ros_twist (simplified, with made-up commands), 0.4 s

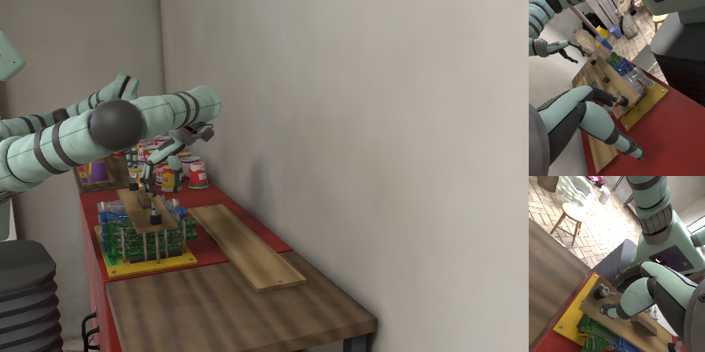R 393 -291 179, 4 -2 -100, -95 30 -4, 35, tips 13 16 105, 18 64 105, 3 64 106. L 445 82 178, 3 13 -99, 21 97 13, 81, tips 13 10 103, 18 -89 104, 3 -89 106. Base. Camera -54 -1397 506, 52 82 -25, 84 -54 -2

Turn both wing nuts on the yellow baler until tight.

right_twist: {linear: {x: 0.105, y: -0.031, z: 0.000}, angular: {x: -0.07, y: -0.20, z: -0.49}}
right_gripper: {position: 0.036}
right_thumb: {thumb_x: 0.000, thumb_y: 0.000, thumb_z: 0.000}
right_index: {index_x: 0.000, index_y: 0.000, index_z: 0.000}
right_middle: {middle_x: 0.000, middle_y: 0.000, middle_z: 0.000}
left_twist: {linear: {x: 0.001, y: 0.000, z: -0.001}, angular: {x: 0.00, y: 0.00, z: 0.00}}
left_gripper: {position: 0.081}
left_thumb: {thumb_x: 0.000, thumb_y: 0.000, thumb_z: 0.000}
left_index: {index_x: 0.000, index_y: 0.000, index_z: 0.000}
left_middle: {middle_x: 0.000, middle_y: 0.000, middle_z: 0.000}
cmd_vel: {linear: {x: 0.000, y: 0.000}, angular: {z: 0.000}}
